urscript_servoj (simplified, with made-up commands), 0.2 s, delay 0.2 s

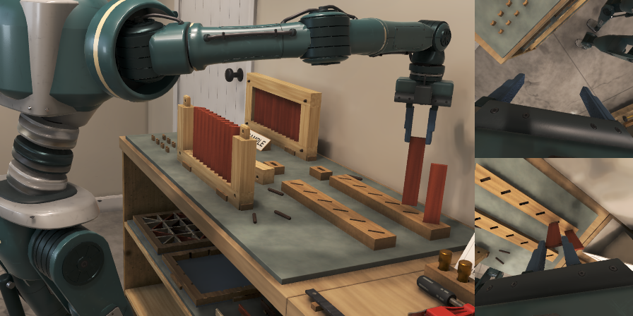R joints 102 54 -107 48 -80 89 -29, 541 -525 204, 0 -1 -100, 38 -93 1, 31. L joints 126 84 -107 123 -76 104 -34, 330 363 272, 0 0 -100, -96 -27 0, 110. Torso joints 461. Base. Camera -611 -1037 484, 72 64 -27, 67 -74 4
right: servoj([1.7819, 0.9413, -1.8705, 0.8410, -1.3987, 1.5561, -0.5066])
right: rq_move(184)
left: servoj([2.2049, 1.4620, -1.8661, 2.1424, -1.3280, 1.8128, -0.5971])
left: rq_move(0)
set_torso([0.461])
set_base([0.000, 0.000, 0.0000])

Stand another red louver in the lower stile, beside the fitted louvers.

right: servoj([1.8675, 0.9542, -1.8399, 1.1237, -1.4131, 1.6228, -0.2353])
right: rq_move(251)
